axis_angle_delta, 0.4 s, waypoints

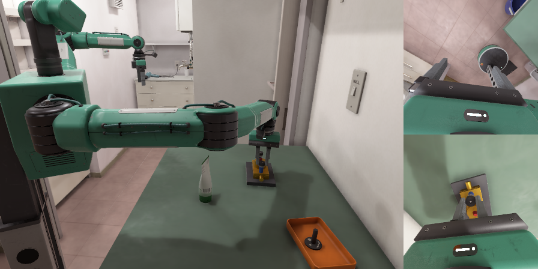R 739 -209 1095, 0 0 -100, -81 58 0, 24. L 418 525 1319, 0 0 -100, 0 -100 0, 110. Base. Camera 189 -931 1546, 35 86 -36, 92 -38 -1

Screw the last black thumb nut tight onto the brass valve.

right position: 0.0 0.0 0.0; rotation: -0.35 0.29 -0.89 0.2; gripper: 3.9
left position: 0.0 0.0 0.0; rotation: 0.61 -0.79 0.02 0.1
base: 0.0 0.0 0.0
